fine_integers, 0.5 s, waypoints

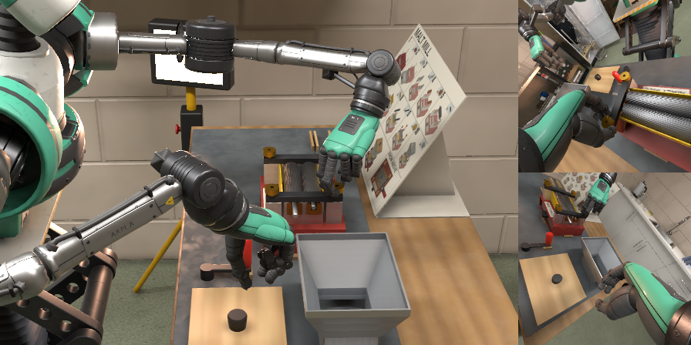R 414 -270 203, 0 0 -100, 82 57 0, 18, tips 15 31 124, 23 63 125, 6 64 125, -10 40 66, -21 39 60. L 570 69 147, 1 -1 -100, 67 74 0, 18, tips 21 -30 124, 24 -63 126, 6 -64 125, -10 -41 56, -22 -41 51. Base. Camera 385 -1153 858, 3 87 -49, 100 -4 0
41422,-26951,20298,-14617,-27785,24,1778,1519,3076,12430,2336,6339,12495,573,6370,12496,-1014,4020,6592,-2108,3883,5953,57045,6928,14748,11246,29221,-136,1831,2052,-3030,12430,2429,-6341,12593,646,-6380,12507,-987,-4149,5644,-2201,-4118,5103,0,0,0

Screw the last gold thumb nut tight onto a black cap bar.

41457,-26967,20270,-14610,-27776,10,1829,1520,3133,12435,2334,6335,12496,575,6369,12492,-1019,4022,6600,-2159,3874,5986,57144,6672,14771,12036,28949,-155,3160,1552,-2305,12396,2349,-7066,12486,669,-6994,12502,-985,-4061,6038,-2113,-4031,5497,-2,-13,-3
